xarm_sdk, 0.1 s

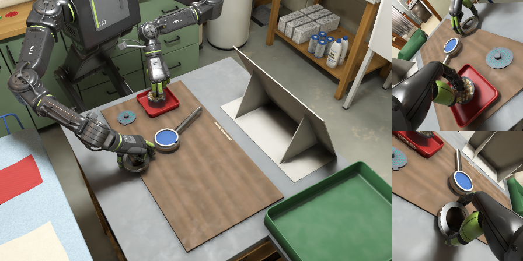R 563 -305 31, -1 -1 -100, 28 96 -1, 85, tips 15 -3 124, 23 97 125, 6 97 125, -10 43 56, -22 42 51. L 396 -59 67, 0 0 -100, -88 47 0, 10, tips 14 -33 124, 24 -58 126, 6 -59 125, -10 -43 56, -22 -42 51. Base. Camera 1243 -719 1001, -47 49 -73, 72 69 0
right.set_servo_cartesian([562.7, -304.7, 31.1, -179.4, -0.3, 163.5])
right.set_gripper_position(753)
right.move_thumb(15.2, -3.0, 124.3)
right.move_index(23.5, 96.8, 125.3)
right.move_middle(6.4, 97.5, 125.3)
right.move_ring(-9.9, 43.4, 55.7)
right.move_little(-21.7, 41.5, 51.1)
left.set_servo_cartesian([396.3, -58.9, 66.6, 179.9, 0.1, -118.3])
left.set_gripper_position(89)
left.move_thumb(14.5, -33.4, 124.4)
left.move_index(24.4, -58.2, 125.5)
left.move_middle(5.8, -58.7, 125.2)
left.move_ring(-10.1, -43.3, 55.6)
left.move_little(-21.8, -41.6, 50.6)
base.move(0.0, 0.0, 0.0)

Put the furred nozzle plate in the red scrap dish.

right.set_servo_cartesian([562.8, -304.7, 31.2, -179.4, -0.4, 163.5])
right.set_gripper_position(621)
right.move_thumb(15.3, 18.1, 125.4)
right.move_index(22.0, 85.7, 126.4)
right.move_middle(7.1, 86.5, 125.3)
right.move_ring(-10.3, 43.0, 55.8)
right.move_little(-21.3, 41.5, 51.1)
left.set_servo_cartesian([396.6, -59.1, 47.6, 179.9, 0.1, -118.2])
left.set_gripper_position(0)
left.move_thumb(15.5, -42.5, 121.4)
left.move_index(22.9, -52.1, 123.4)
left.move_middle(5.8, -55.5, 124.0)
left.move_ring(-10.2, -43.5, 55.4)
left.move_little(-21.4, -41.6, 50.5)
base.move(-0.2, 0.1, 0.0)
